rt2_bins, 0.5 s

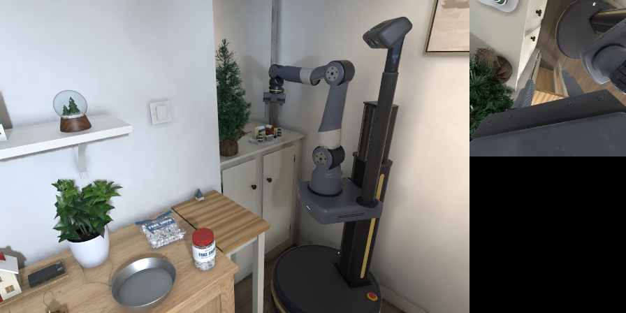R 250 -266 315, 12 10 -99, -92 39 -7, 57. Base. Camera 667 1070 648, -15 -92 -37, -99 17 -2

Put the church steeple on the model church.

0 167 200 94 103 148 185 152 128 128 128
